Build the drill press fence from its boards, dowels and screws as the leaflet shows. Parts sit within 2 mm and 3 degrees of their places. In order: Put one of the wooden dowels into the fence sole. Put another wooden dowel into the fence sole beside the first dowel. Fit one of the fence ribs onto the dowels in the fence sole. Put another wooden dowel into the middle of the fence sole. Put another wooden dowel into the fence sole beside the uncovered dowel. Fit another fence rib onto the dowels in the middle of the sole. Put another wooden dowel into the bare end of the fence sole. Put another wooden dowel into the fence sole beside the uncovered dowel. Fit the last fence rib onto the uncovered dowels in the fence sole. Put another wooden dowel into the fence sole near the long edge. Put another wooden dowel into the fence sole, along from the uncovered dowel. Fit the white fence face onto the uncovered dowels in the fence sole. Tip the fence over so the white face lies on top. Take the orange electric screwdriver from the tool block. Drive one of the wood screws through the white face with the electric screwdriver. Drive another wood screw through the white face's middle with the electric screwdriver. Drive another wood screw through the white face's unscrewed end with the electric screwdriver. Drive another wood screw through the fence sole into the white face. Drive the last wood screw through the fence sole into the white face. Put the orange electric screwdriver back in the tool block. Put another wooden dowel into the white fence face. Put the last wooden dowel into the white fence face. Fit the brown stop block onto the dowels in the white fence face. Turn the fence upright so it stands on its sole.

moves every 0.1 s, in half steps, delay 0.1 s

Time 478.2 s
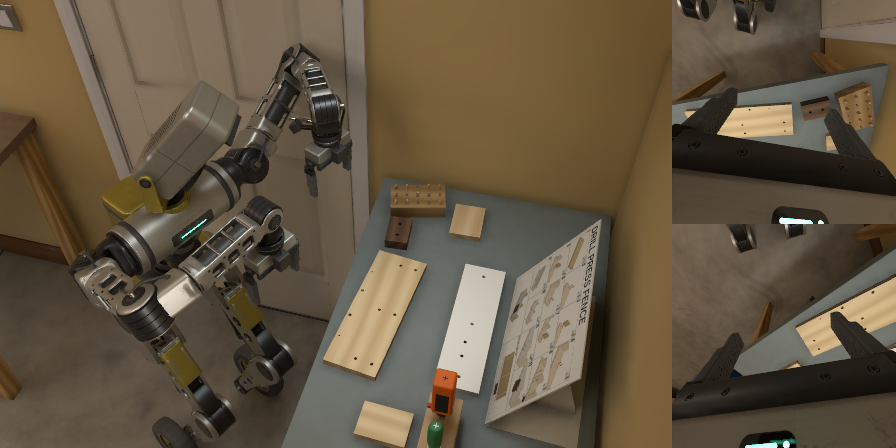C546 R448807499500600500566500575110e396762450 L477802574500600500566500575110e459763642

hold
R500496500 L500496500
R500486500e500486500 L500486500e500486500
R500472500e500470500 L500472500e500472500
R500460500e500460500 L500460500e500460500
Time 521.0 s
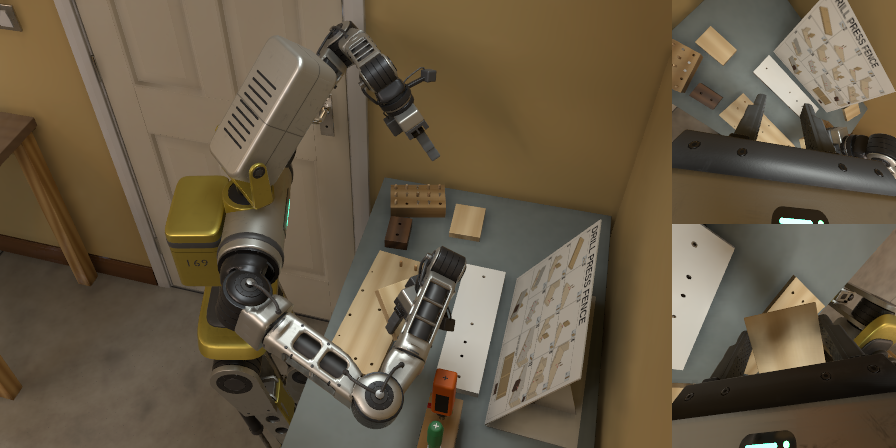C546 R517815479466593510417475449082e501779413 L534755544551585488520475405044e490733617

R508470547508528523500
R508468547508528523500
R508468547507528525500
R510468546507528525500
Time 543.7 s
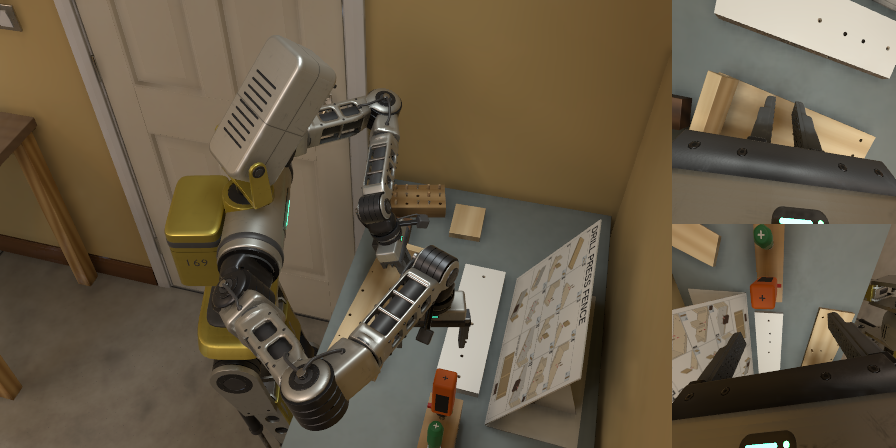C546 R526785444500600500400500503104e477738392 L526830530537593493481500402022e505767607

L555492599500476500500
L544492604500476500500
L529490608501476498500
L511490610501476498500
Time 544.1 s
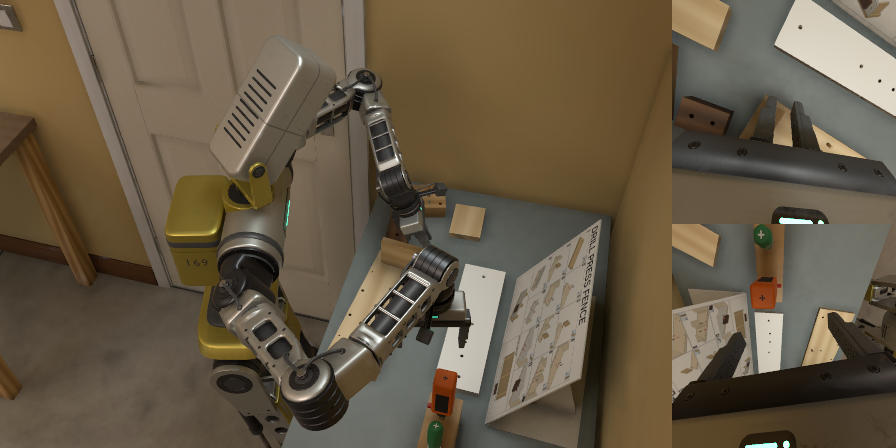C546 R526785444500600500400500503104e477738392 L537828552537593499499500400019e493764621

L491490611500476500500
L477492610502476501500
L464492607502476501500
L453494602500478500500
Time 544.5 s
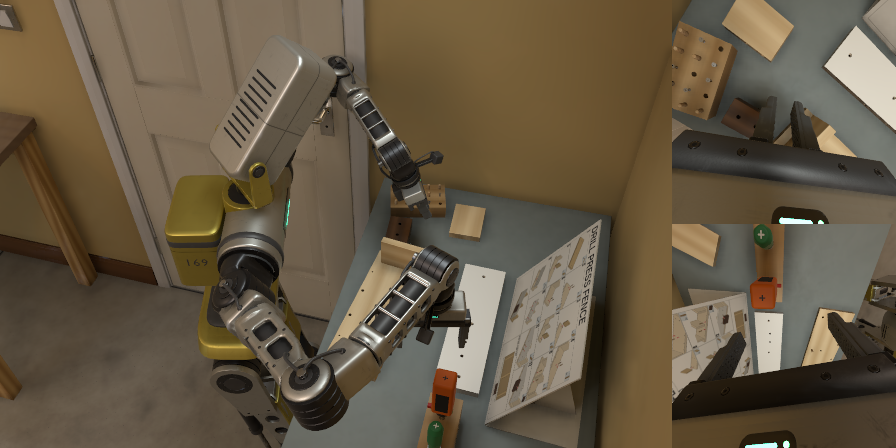C546 R526785444500600500400500503104e477738392 L534826575537593506517500401019e473763633

L447498600500478500500
L447506600500476500500
L454530587502476501500
L462552569502476501500
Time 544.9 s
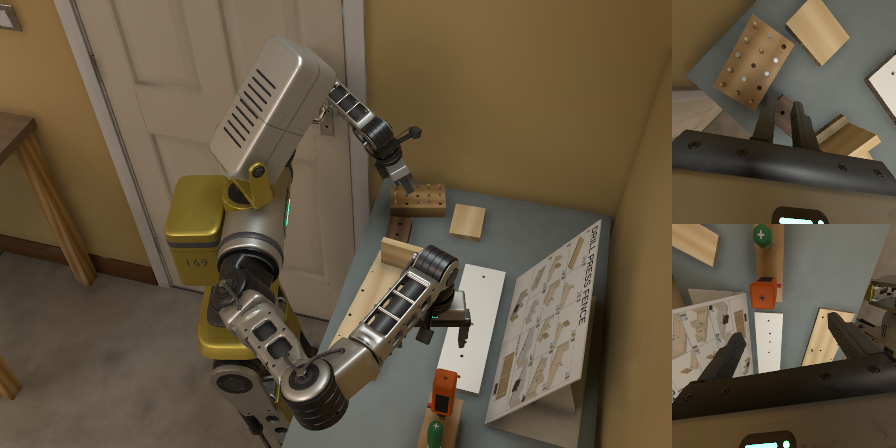C546 R526785444500600500400500503104e477738392 L524826594536593511531500405019e455762638

L478562538500480500500
L492554514500486500500
L499534502
hold
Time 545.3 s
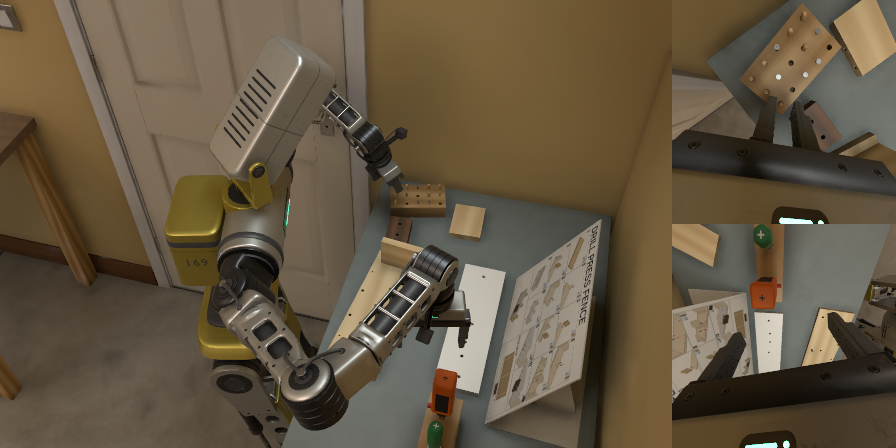C546 R526785444500600500400500503104e477738392 L519839604533593517545500411019e450762639

hold
hold
L503522500
L503544500
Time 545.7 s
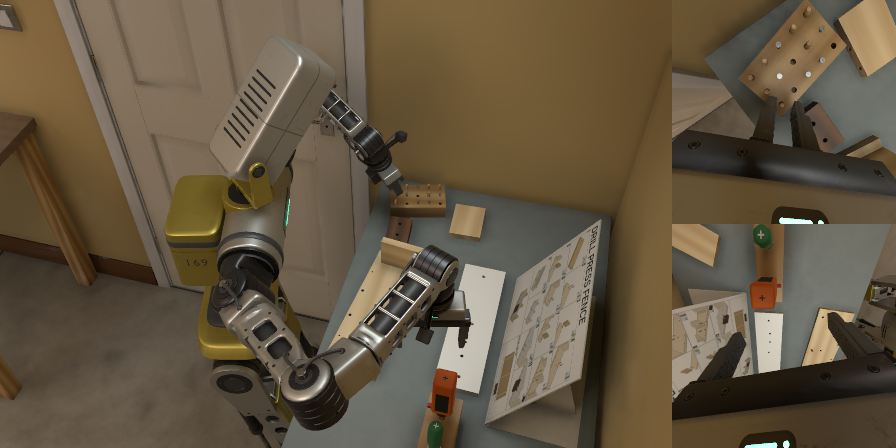C546 R526785444500600500400500503104e477738392 L519839604533593517545500411019e450762639

L501546498
L500534500
L500522500
L500514500
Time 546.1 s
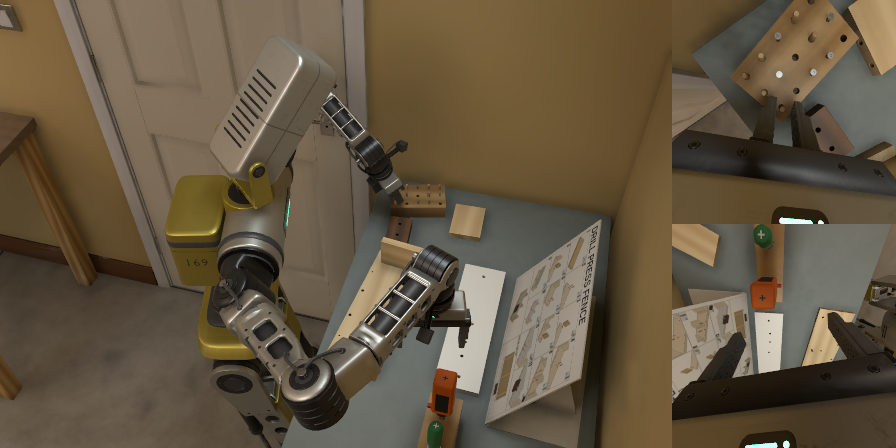C546 R526785444500600500400500503104e477738392 L519848604533593517545500411019e454764638

L500508500
hold
hold
L500498500500498500481
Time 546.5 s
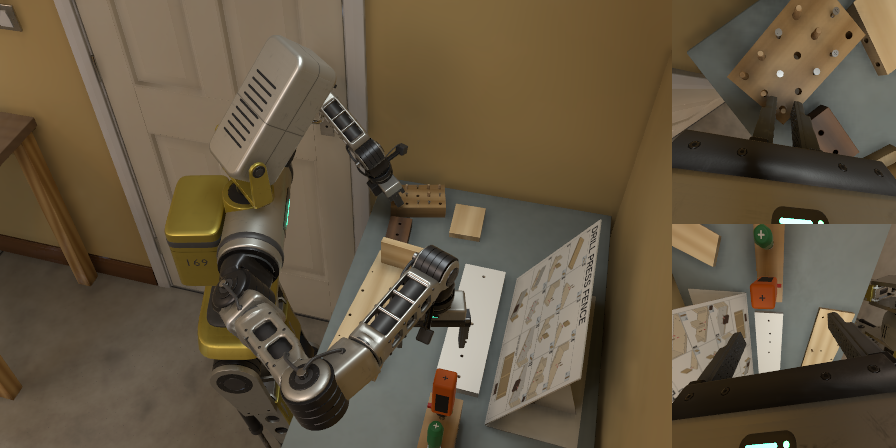C546 R526785444500600500400500503104e477738392 L519850604533593517545500411019e455765638

hold
hold
hold
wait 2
L500490500
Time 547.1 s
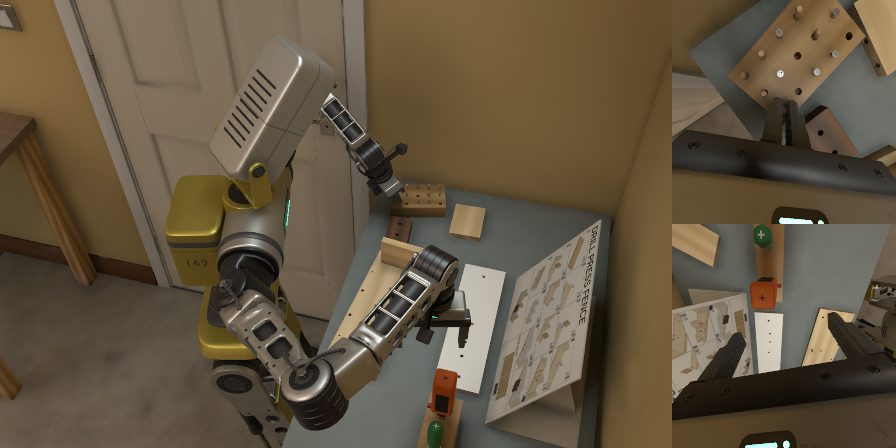C546 R526785444500600500400500503104e477738392 L519849604533593517546500411006e455765638

L498476499
L500458500
L500446500
L500444500499502502500
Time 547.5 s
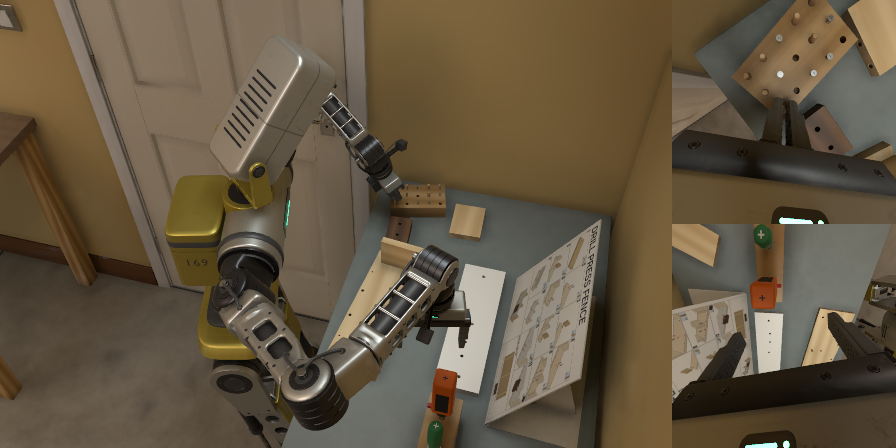C546 R526785444500600500400500503104e477738392 L519845604533593517546500411006e453763639

L501444496499504502500
L510440475498506503500
L520438450497508505500
Re498500499 L531456424497508505500e576500489
